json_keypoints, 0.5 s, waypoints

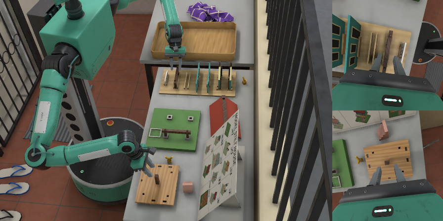R 549 -443 137, 36 8 -93, 21 -98 -1, 38. L 421 254 98, 8 -32 -95, -98 -21 -1, 34. Base. Camera 1069 -1310 1595, -29 61 -74, 94 34 -8
{"right": {"points": [506.3, -452.9, 248.6, 543.6, -415.0, 137.2, 555.4, -471.3, 136.9]}, "left": {"points": [411.5, 291.8, 211.3, 394.3, 248.1, 97.6, 447.1, 259.5, 98.0]}, "base": [0.0, 0.0, 0.000]}

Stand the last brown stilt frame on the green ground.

{"right": {"points": [506.5, -452.9, 248.4, 543.8, -415.1, 137.0, 555.7, -471.4, 136.7]}, "left": {"points": [418.7, 278.0, 168.1, 399.1, 234.3, 54.8, 452.0, 245.0, 54.4]}, "base": [-0.1, 0.1, 0.000]}
